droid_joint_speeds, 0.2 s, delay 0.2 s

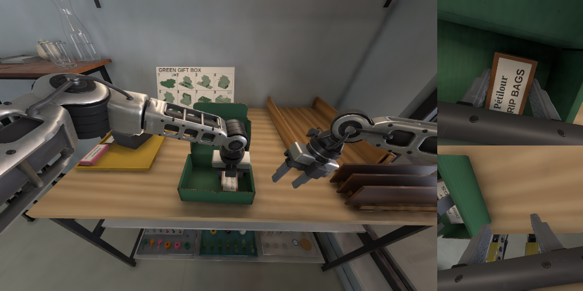R joints 90 66 -97 117 -81 67 -128, 389 -201 87, 2 34 -94, -6 -94 -35, 60. L joints 96 4 -113 87 87 -66 81, 448 -39 31, 17 -1 -99, -7 -100 0, 55. Torso joints 384. Base. Head 0 40. Camera 125 0 446, 76 0 -64, 0 -100 0

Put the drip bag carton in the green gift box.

[0.00, 0.00, 0.00, 0.00, 0.00, 0.00, 0.00, 0.45, 0.00, 0.00, 0.00, 0.00, 0.00, 0.00, 0.00, 0.52, 0.000, 0.000, 0.000, 0.00, 0.00, 0.00]
